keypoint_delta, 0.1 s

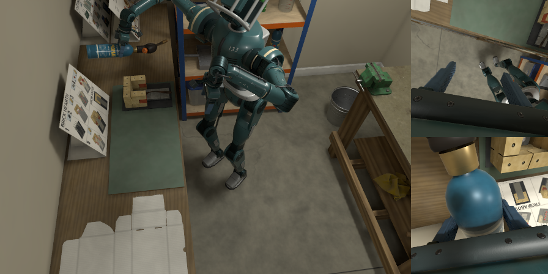R -451 1262 1515, -32 91 -25, 30 -16 -94, 73. L 24 1046 951, -20 98 7, -15 -10 98, 85. Base. Camera 1478, 2 80 59, 100 -2 0

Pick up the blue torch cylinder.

R517475474489488446481475485 L479490502503496502472496509 B500500500
